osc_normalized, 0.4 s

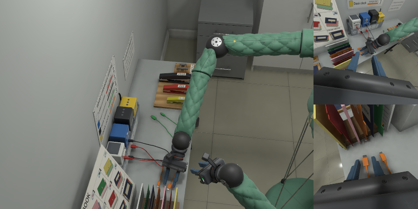R 800 285 20, 20 70 -69, 96 -27 0, 34. L 675 391 313, 58 -53 -62, -67 -74 0, 36. Base. Camera 676 1387 1724, 11 -68 -72, -99 -12 -3

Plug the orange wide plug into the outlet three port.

[-0.005, 0.005, -0.003, -0.001, 0.002, 0.004, 1.00, 0.000, 0.000, 0.000, 0.000, 0.000, 0.000, 0.34, 0.000, 0.000, 0.000]
